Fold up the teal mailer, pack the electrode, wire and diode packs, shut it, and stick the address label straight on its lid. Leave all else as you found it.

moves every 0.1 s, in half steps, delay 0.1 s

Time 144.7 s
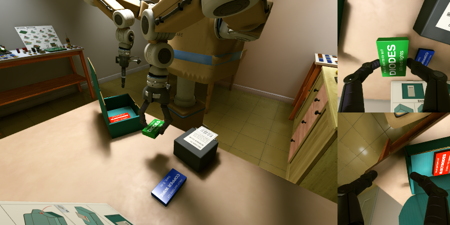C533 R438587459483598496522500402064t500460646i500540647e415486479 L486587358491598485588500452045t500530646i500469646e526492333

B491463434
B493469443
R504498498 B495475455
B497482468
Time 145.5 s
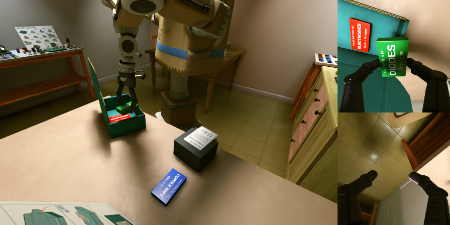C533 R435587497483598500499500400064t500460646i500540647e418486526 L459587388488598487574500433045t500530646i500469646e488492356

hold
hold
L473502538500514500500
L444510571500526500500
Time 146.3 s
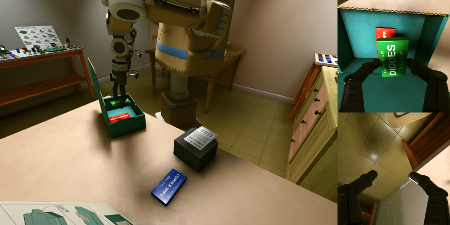C533 R435587497483598500499500400064t500460646i500540647e418486526 L446591404487599490558499419045t500530646i500469646e477496371

L488574522
L497568506500504503500
L501550499
L504532498
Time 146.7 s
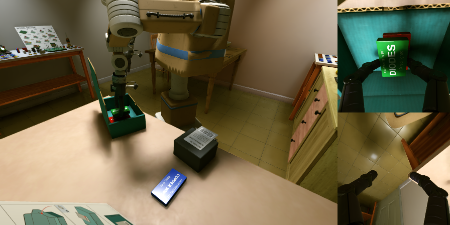C533 R435587497483598500499500400064t500460646i500540647e418486526 L442606411486599491550499413045t500530646i500469646e472506378

L504514498
hold
hold
Lt500493499i500510498
Lt500498500i500503500
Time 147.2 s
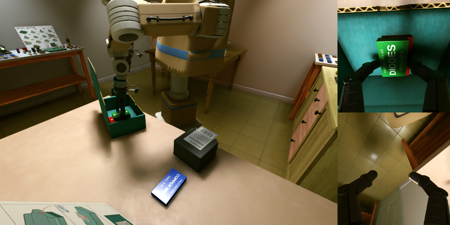C533 R436587497483598500499500400064t500460646i500540647e418486526 L442611411485598491550500413045t500531646i500469646e472510379

Lt500501500i500499500
L503498500t500503500i500497500
Lt500505500i500495500
Lt500506500i500495500
Lt500504500i500497500
hold
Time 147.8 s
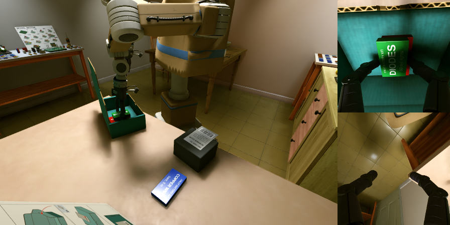C533 R435587497483598500499500400064t500460646i500540647e418486526 L442611411485598491550500413053t500535646i500465646e472510379

L503490500
L503450500
L504412498500498500500t500506500i500494500e508434488
L510404490500492500500t500518500i500482500
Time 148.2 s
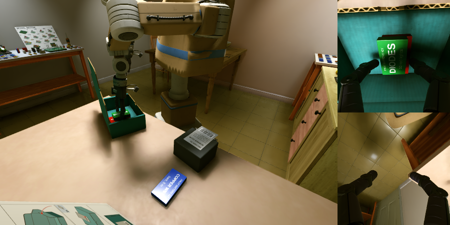C533 R435587497483598500499500400064t500460646i500540647e418486526 L442607411485598491550500413058t500538646i500463646e472507378

L516420480500482497500t500528500i500471500
L524434465500472497500t500528501i500469500
L535448454498466496500t500517500e525452474
L545450446498462496500t500508500e532446469
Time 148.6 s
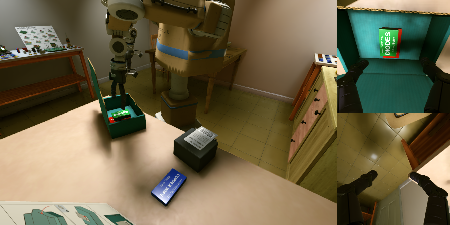C533 R436587497483598500499500400064t500460646i500540647e418486526 L445589407487599490560500420113t500565647i500436647e476495373

L550450443497462497500t500505499e539442468
L557450439497462497500t500502499e547442465
L560450436498462496500e555454456
L563450430498460496500e561468447
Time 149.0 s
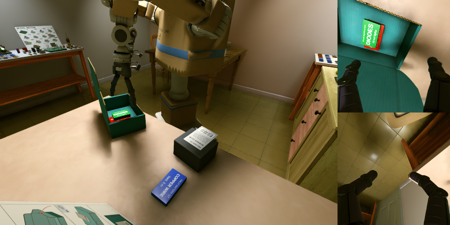C533 R436587497483598500499500400064t500460646i500540647e418486526 L455579394492599485580498440126t500575646i500426647e484482366

L563454427497460497500e566462453
L564458426497462497500e574458459
L563462427497462497500e576472456
L564468426497462497500e576490454
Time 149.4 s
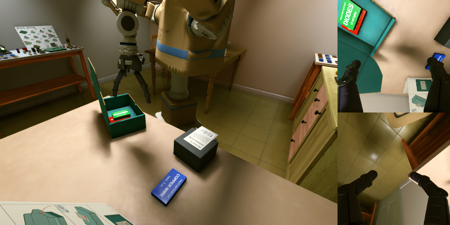C533 R436587497483598500499500400064t500460646i500540647e418486526 L469570379497599483594496465126t500574646i500426647e500474355

L561476426499462499500e575500458
L558482423499460499500e574506462
L554490425496462499500e567502472
L551498428496462499500e560508477
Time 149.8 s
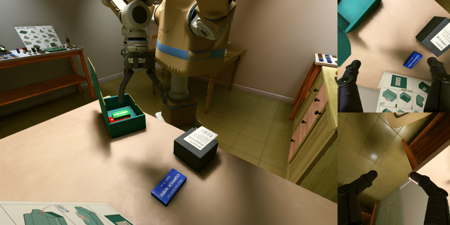C533 R436587497483598500499500400064t500460646i500540647e418486526 L482564363503598483600496493126t500574646i500426647e517473345

L546506431496462499500e552520474
L542516432497462500500e546530474
L539524432496462502500
L535534437496462502500
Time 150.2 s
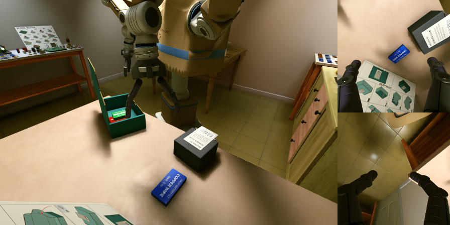C533 R436587496483598500499500400064t500460646i500540647e418486526 L492566347508598483598496522126t500574646i500426647e531477340

L529544440496462502500
L524552445496462502500
L520558453497462503500
L517566458497462503500
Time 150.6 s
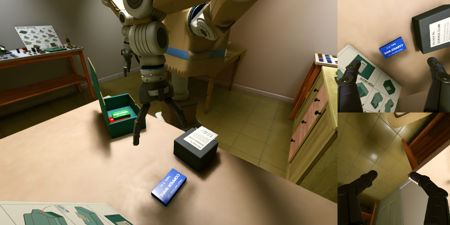C533 R436587496483598500499500400064t500460646i500540647e418486526 L498576333512598485588497548126t500574646i500426647e537486335

L516570463499462504500e501552487
L515570470499462504500e504560487
L515568478499464504500e504556490
L510544490499476504500e498534496
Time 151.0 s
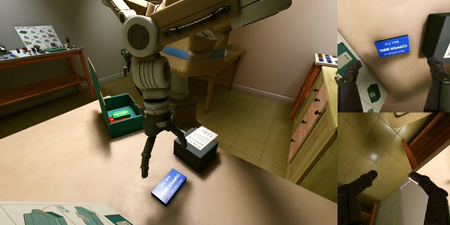C533 R436587496483598500499500400064t500460646i500540647e418486526 L502591325514598488570498571126t500574646i500426647e538497332

L504518498e499516499
L500502503499498501500e499510499
Le499506499
hold
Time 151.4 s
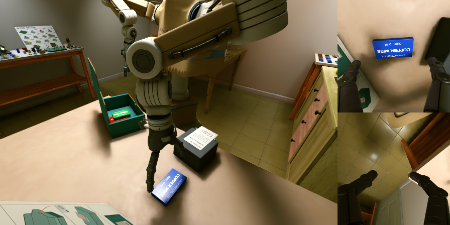C533 R436587496483598500499500400064t500460646i500540647e418486526 L503598323514598489562500578126t500574646i500426647e538502332

hold
hold
hold
L502494504
L500494506
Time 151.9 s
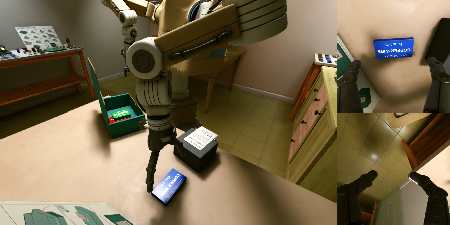C533 R436587496483598500499500400064t500460646i500540647e418486526 L503598323514598489562500578126t500574646i500426647e539503332

hold
hold
hold
L508534494500498500500t500497501i500503501
Re500502503 L515568484500496500500t500494502i500509503e494542497
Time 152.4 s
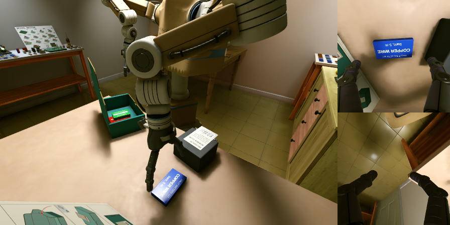C533 R436587496483598500499500400064t500460646i500540647e418486526 L503598323514598489562500578126t500574646i500426647e538502332

Re500502503 L514568485500496500500t500498501i500502501e497548497
L510548493t500496501i500506502e499538501
L503534500t500493502i500510503e496526502
L503528503499500501500t500492502i500512503e496522502
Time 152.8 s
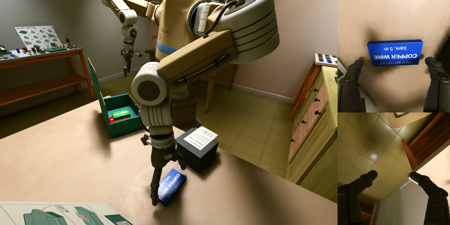C533 R436587496483598500499500400064t500460646i500540647e418487526 L505610321515598490560499580123t500570647i500431648e537511331

L502516504t500504498i500495497
Lt500503499i500494498
Lt500498500i500501500
Lt500497499i500499498
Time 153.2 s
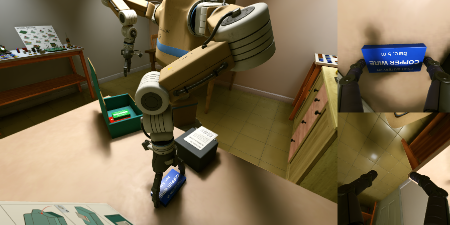C533 R436587497483598500499500400064t500460646i500540647e418487526 L505615320514598489560500580118t500568647i500434649e537514331

Lt500496498
Lt500497498i500499498
Li500502499
Lt500497500i500503499
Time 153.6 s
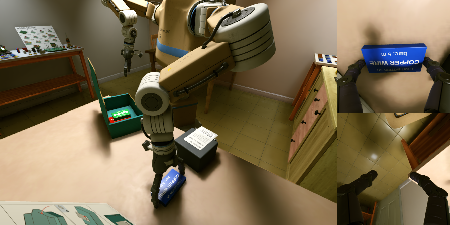C533 R436587496483598500499500400064t500460646i500540647e418487526 L505615320514598489560500580112t500563646i500434647e537514331

Li500504499
Lt500498500i500504500
Lt500498500i500505500
Lt500499501i500505501
Lt500495501i500510502
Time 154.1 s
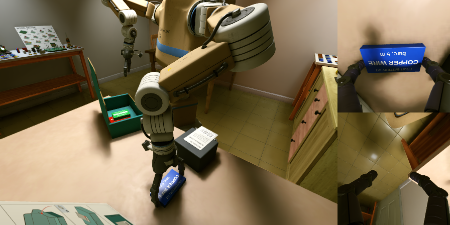C533 R436587496483598500499500400064t500460646i500540647e418487526 L505615320514598489560500580106t500561646i500438646e537514331

Lt500491502i500514502
hold
Lt500489501i500514501
Lt500490501
hold
L499492504500502500500
L485468513501514496500
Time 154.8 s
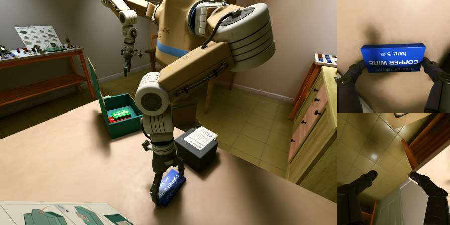C533 R436587496483598500499500400064t500460646i500540647e418487526 L505615320514598490560500580103t500560647i500440647e537514331

L470444524501530493500
L464434535503536491500
L465438546504538490500
Re501500499 L465444555505538491500e449466507
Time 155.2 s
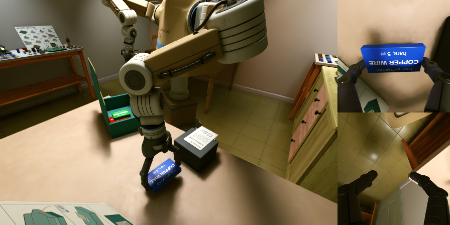C533 R436587496483598500499500400064t500460646i500540647e418487526 L499605326516598488575495565103t500560647i500440647e533510332

L467450562504536493500e445456512
L467454568504536493500e441454516
L466458575507538493500e436452522
L463464580507538496500e432456529
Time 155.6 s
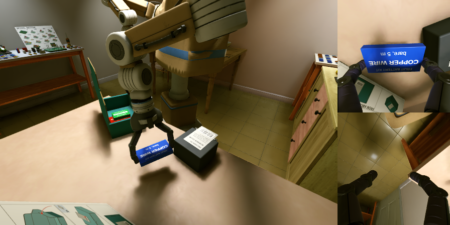C533 R436587496483598500499500400064t500460646i500540647e418486526 L491595339518597486590489542103t500560647i500440647e523502334

L460468586507538496500e429456535
L462474588507536496500e429468538
L459476588507538498500e432476540
L456480588508538500500e436484542
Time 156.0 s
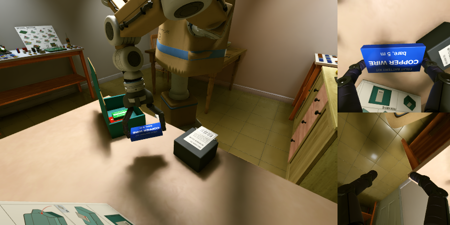C533 R436587496483598500499500400064t500460646i500540647e418486526 L482589357517597485598485514103t500560647i500440647e509493341

L456484588508536500500e436488547
L453488588507536501500e437488553
L453492585506538503500e440494556
L450494582506538503500
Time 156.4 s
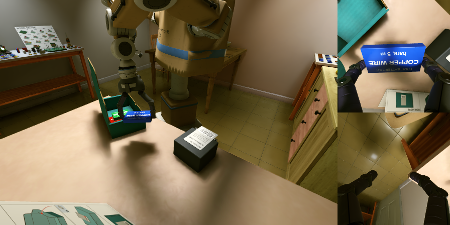C533 R436587497483598500499500400064t500460646i500540647e418486526 L472586375513598486598485486103t500560647i500440647e495489351

L449496581507538504500
L450500574506538505500
L451502570504538507500
L450504565504538507500
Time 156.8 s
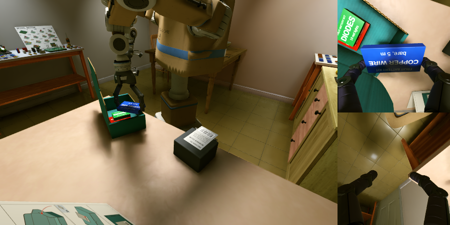C533 R436587497483598500499500400064t500460646i500540647e418486526 L462587389507599487592488462103t500560647i500440647e484489363

L451508558504536507500
L455512551503536508500e474508542
L459512547502538510500e479504540
L464514538502538510500e483514530
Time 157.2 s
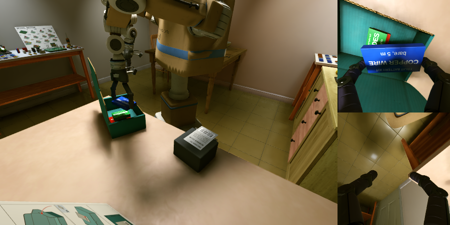C533 R435587497483598500499500400064t500460646i500540647e418486526 L450589404498599488576494435103t500560647i500440647e477491373

L470516532500536511500e486524517
L475520526500536511500e490520510
L482526519500534511500
L490544510500522508500
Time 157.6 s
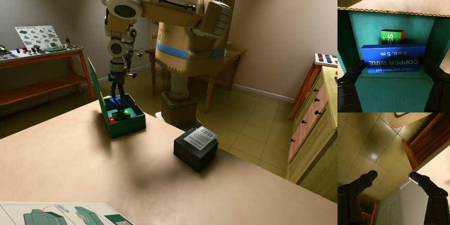C533 R435587497483598500499500400064t500460646i500540647e418486526 L443593410489599490558498419103t500560647i500440647e474494378

L499562504
L503556500
L504536498
L503516500
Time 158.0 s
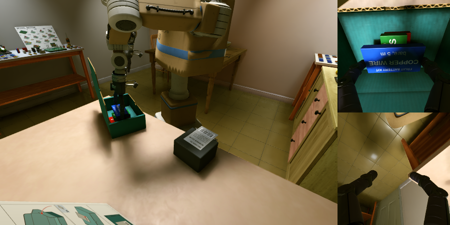C533 R435587497483598500499500400064t500460646i500540647e418486526 L442605411485599491550500413103t500560647i500440647e472503380

hold
hold
hold
Rt500506500i500494500 Lt500493501i500511502
Rt500512500i500488500 Lt500498500i500504500
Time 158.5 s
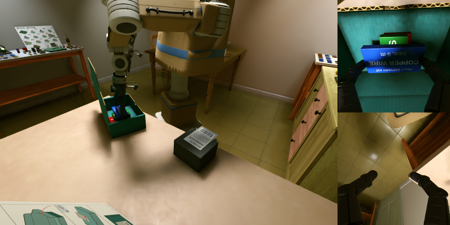C533 R436587497483598500499500400063t500460646i500540647e418486526 L442606411485598491550500413103t500560646i500441647e472504380

Rt500512500i500488500 Lt500501500i500499500
Rt500511500i500488500 Lt500503500i500497500
Rt500503499i500495499 Lt500505500i500495500
Rt500504500i500496500 Lt500505500i500494500
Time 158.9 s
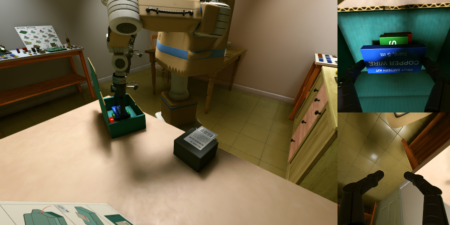C533 R435587497483598500499500400036t500474646i500526647e418486526 L442607411485598491550500413108t500563646i500438646e472504380

Ri500496499 Li500497500
Rt500506499i500492498 Lt500501500
Rt500501500i500498500
Ri500501501
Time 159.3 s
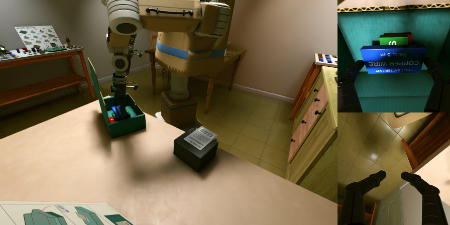C533 R435587497483598500499500400028t500477646i500522646e418486526 L442607411485598491550500413117t500567646i500434646e472505380

L503490500
L503450500
L504414498499502501500t500493500i500506500e511436494
L513424498500514506500t500487500i500512500e516440485
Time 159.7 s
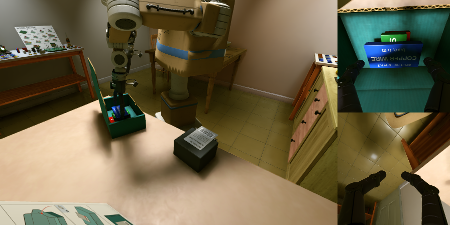C533 R435587497483598500499500400029t500477646i500522646e418486526 L442600411485598491550500413116t500567646i500434646e472502379

L524456501500526508500i500512500
L527476501500532511500t500493500i500512500
L528484499502534513500t500496500i500512500
L530486500502536513500t500496500i500512500
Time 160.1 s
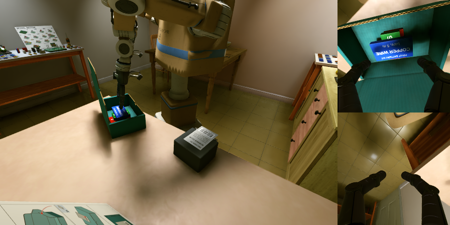C533 R436587497483598500499500400029t500477646i500522646e418486526 L446591411476597495533503406089t500554646i500448646e476492375

L530484500502536513500t500494500i500512500
L530484500500536514500t500492500i500512500
L530486500502536516500t500492500i500512500
L530486500502536513500t500492500i500512500
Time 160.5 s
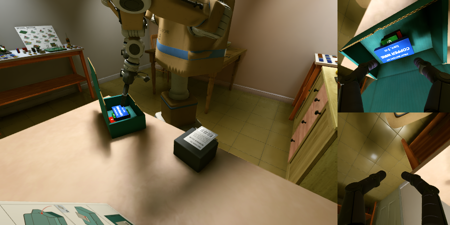C533 R436587497483598500499500400029t500477646i500522646e418486526 L452588412466594504506506400067t500546646i500463646e480491367

L530486500502536513500t500492500i500512500
L528486502500536514500t500489500i500505500e535506454
L528486502500534514500t500488500i500505500
L523488502502526510500t500488500i500503500
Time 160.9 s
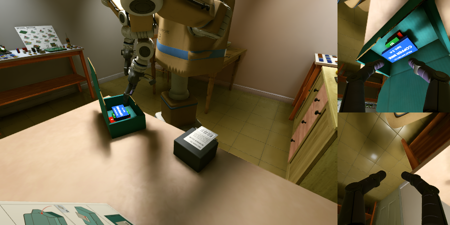C533 R436587497483598500499500400029t500477646i500522646e418486526 L457585412459590515478506403044t500535646i500474647e487492358

L516492501502518507500t500499499i500504499
L507494501502510504500t500496499i500510498
L504496501t500498500i500501500
Lt500493499i500504499
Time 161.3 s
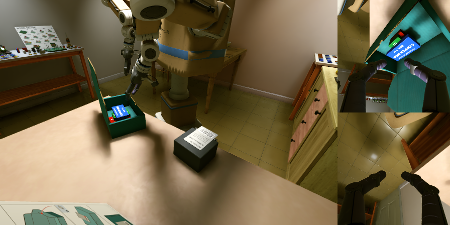C533 R436587497483598500499500400029t500477646i500522646e418486526 L460584412457588520467506406030t500527646i500481645e493494351

Lt500497500i500496501
hold
hold
L503498500
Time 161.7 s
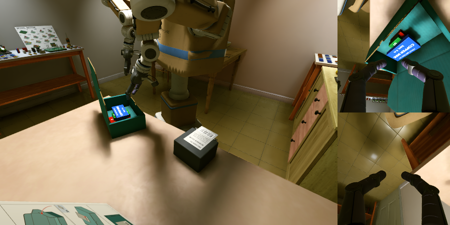C533 R436587497483598500499500400029t500477646i500522646e418486526 L460584412457588520467506406029t500523645i500478646e493494351

hold
L504500501
hold
hold
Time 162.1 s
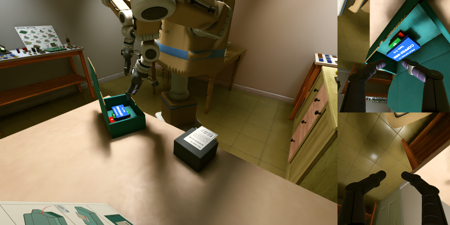C533 R436587497483598500499500400029t500477646i500522646e418486526 L460585412457588520467506406029t500523646i500477646e493494351

L501496501
B497503504
B490511515
B480521530
B475527538
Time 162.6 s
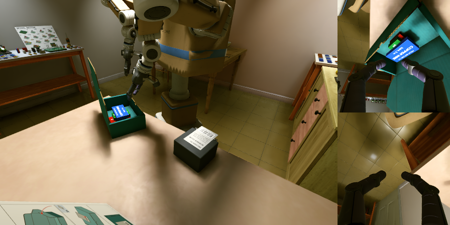C533 R437587495483599500501500400029t500477646i500522646e420486523 L462585410458588519469506405029t500523646i500477646e498494349

B474527539
B481521530
B490511516
hold
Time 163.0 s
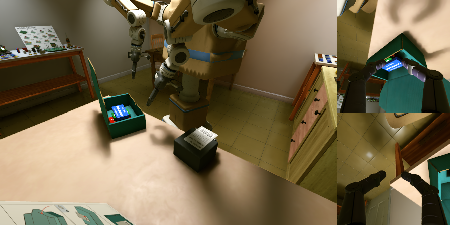C533 R450586479482598499511501401029t500477646i500522646e428486507 L485584398455588515479506402029t500523646i500477646e524494342

hold
hold
hold
R501478479499486507500 L497500506499514507500
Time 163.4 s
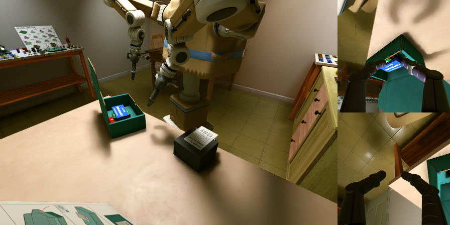C533 R449587479483599498512500401029t500477646i500522646e428486506 L484585398455588515480506402029t500523646i500477646e526494341

R490462458496472513500 L484506515499530513500
R486456451493466516500 L478508515500536514500
R484456450493466516500 L478508515500536514500
R486456451495464517500 L479508516499536516500
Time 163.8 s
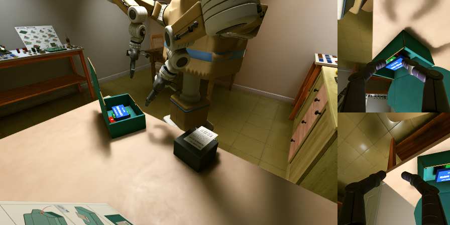C533 R447581472476597492528499404029t500477646i500522646e431482503 L481586400453585522463504407029t500523646i500477646e530501338

R486456454495464517500 L479508516499536516500
R486456454493466516500 L479506516499536516500
R484458455493466516500 L479506516499536516500
R483458460493466516500 L478508518499536516500e503516497
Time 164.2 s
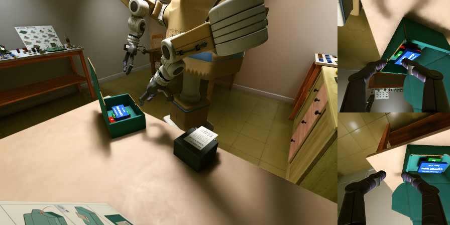C533 R443572461469593481552500415029t500477646i500522646e434476502 L477588403452580535440498420029t500523646i500477646e535509335

R485458461493466516500 L476508516500536514500e496516504
R485460461493466516500 L476506516500536514500e496516502
R486464462493466516500 L481506515500534514500e492516506
R488466466493466516500 L486506512498526511500
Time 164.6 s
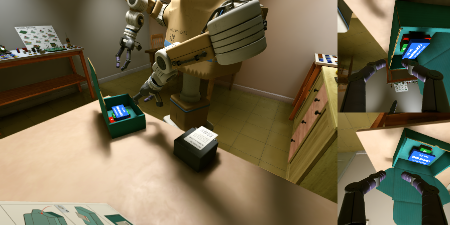C533 R439563451465588469572504430029t500477646i500522646e435473505 L471590407455576547421491439029t500523646i500477646e534512335

R488466469493464516500 L492502509499516507500
R488470472493464516500 L497500506500508503500
R488470472493466516500
R488472475493466516500e490514540
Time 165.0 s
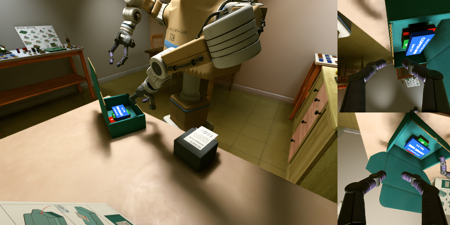C533 R437557444465583458585510448029t500477646i500522646e433474511 L469591409457574553414486450029t500523646i500477646e533514336

R488472475493466516500
R489474476493466516500
R489476476492464514500
R488478478492464514500
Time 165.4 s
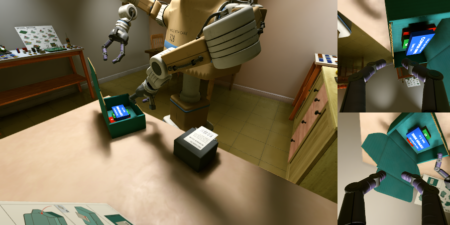C533 R433551437468577444594520474029t500477646i500522646e431477519 L469591409458573553414486451029t500523646i500477646e533514335

R487478479493466516500
R487478479493466516500
R486480476493464516500
R484480476493464516500
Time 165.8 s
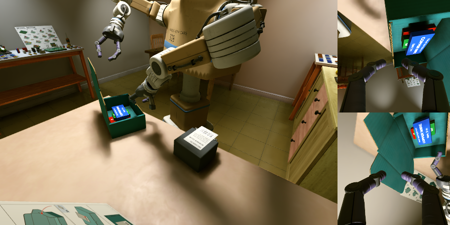C533 R431547432475571434596528494029t500477646i500522646e428483527 L469591409458573553414486451029t500523646i500477646e533514335

R484480476493464516500e495520520
R482480475493464516500
R478480474493466516500
R475480471492466514500
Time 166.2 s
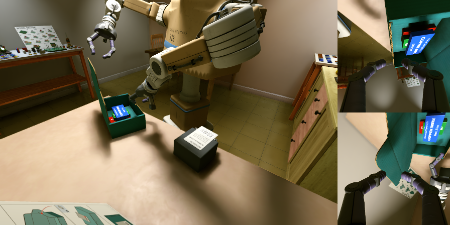C533 R427543426488566426589540521029t500477646i500522646e427487532 L469591409458573553414486451029t500523646i500477646e533514335

R474478470492464514500
R476480472493470513500
R481484477496478510500
R491488486497486506500
